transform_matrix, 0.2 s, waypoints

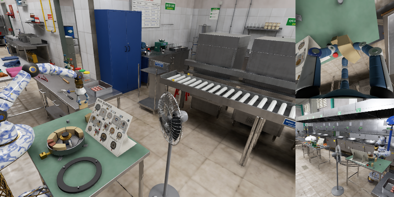R 631 -63 182, 3 6 -100, 96 28 4, 42, tips 0 -25 146, 29 16 147, -24 15 145. Base. Camera -287 -1165 880, 81 40 -44, 45 -89 3
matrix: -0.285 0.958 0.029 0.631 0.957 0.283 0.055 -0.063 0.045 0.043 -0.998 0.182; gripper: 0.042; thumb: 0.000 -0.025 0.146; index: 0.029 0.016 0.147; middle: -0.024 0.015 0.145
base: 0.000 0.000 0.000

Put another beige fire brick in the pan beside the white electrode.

matrix: -0.277 0.961 0.019 0.580 0.960 0.275 0.058 -0.099 0.050 0.035 -0.998 0.186; gripper: 0.026; thumb: 0.000 -0.020 0.144; index: 0.015 0.007 0.143; middle: -0.019 0.016 0.144
